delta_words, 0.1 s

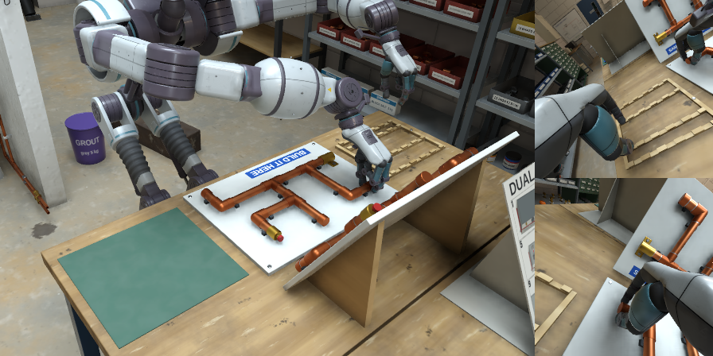R 306 774 1101, 2 100 1, 62 0 -78, 9, tips 22 38 153, 23 78 154, 9 56 79. L 428 676 1446, 0 100 -1, -66 0 75, 21, tips 21 -29 153, 23 -87 155, 8 -54 93. Base. Camera 1607, 2 57 82, 100 -4 0

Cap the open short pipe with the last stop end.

R left 3 near 2 tipnear 1 tipleft 1 close 9t501517495i502484495m500500500 L right 0 open 1t500500500i500500500m500500500 B500500500
